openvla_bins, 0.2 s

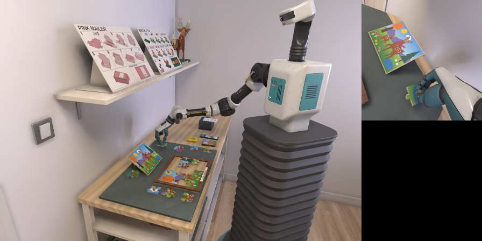R -124 136 1496, -1 93 36, -98 7 -20, 3, tips 16 37 125, 24 56 126, 6 55 126, -10 41 59, -22 40 54. Base. Camera 742, 1 -93 -36

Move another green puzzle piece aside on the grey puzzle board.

124 134 138 128 111 121 0 128 128 128 128 128 128 128 128 128 128 128 128 128 128 128 128 128 128
